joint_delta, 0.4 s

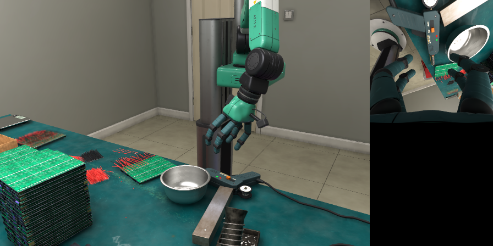R joints 64 51 99 -37 41 73, 190 -487 121, -38 -12 -92, -23 -95 22, 73, tips 18 -45 147, 18 45 146, -18 45 146, -18 -45 146. Torso joints 834. Camera 560 -1223 478, -53 78 -33, 83 56 -3

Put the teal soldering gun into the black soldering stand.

R500490501507508491501i500500500m500500500r500500500 T471
